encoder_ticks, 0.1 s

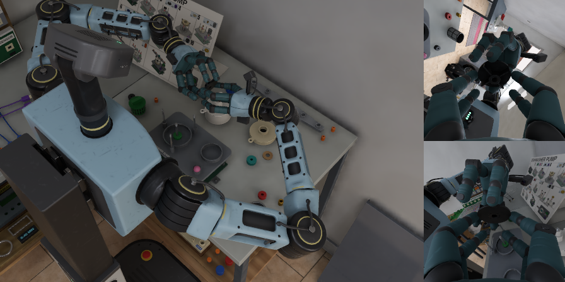R joints 52 52 -54 112 -43 57 -130, 392 -12 294, -21 95 -21, 89 11 -44, 47, tips 19 -32 131, 19 32 131, -19 21 130, -19 -21 129. L joints 88 59 -92 116 -15 45 -54, 383 3 321, -20 -96 -19, 44 -27 86, 53, tips 19 35 131, 19 -34 131, -19 -34 131, -19 34 131. Torso joints 748. Base. Camera -216 -598 1230, 43 41 -81, 69 -72 0
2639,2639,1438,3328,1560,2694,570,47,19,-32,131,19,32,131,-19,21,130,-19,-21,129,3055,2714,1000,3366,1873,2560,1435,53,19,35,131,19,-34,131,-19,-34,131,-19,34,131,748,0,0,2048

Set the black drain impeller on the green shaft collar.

2639,2639,1438,3328,1560,2694,570,33,19,-26,130,19,22,129,-19,21,130,-19,-20,129,3054,2713,1000,3367,1872,2558,1436,47,19,29,131,19,-34,131,-19,-29,131,-19,29,131,748,0,0,2048
